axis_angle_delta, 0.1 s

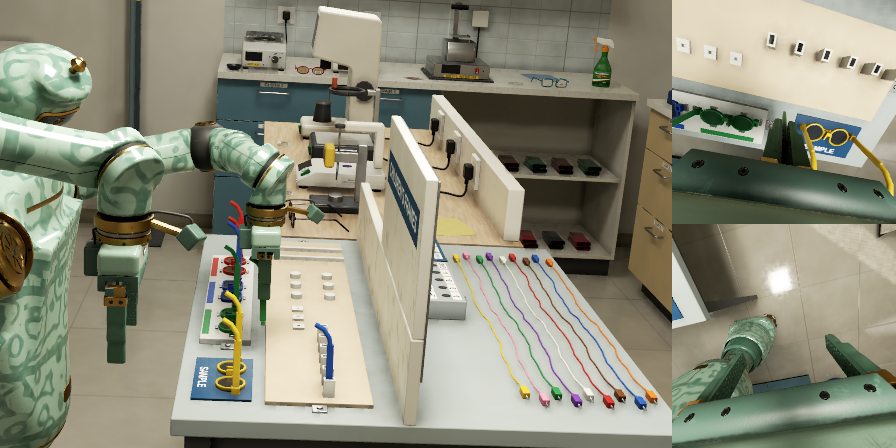R 286 -379 228, 0 0 -100, 0 -100 0, 110. L 461 133 106, 2 -1 -100, 1 -100 1, 7. Base. Camera 440 -1661 751, 7 96 -28, 100 -6 6

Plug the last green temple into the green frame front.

right position: 0.0 0.0 0.0; rotation: -0.96 -0.28 -0.01 0.1
left position: -2.7 3.6 -0.6; rotation: 0.31 0.95 0.03 0.9; gripper: 0.0
base: 0.0 0.0 0.0
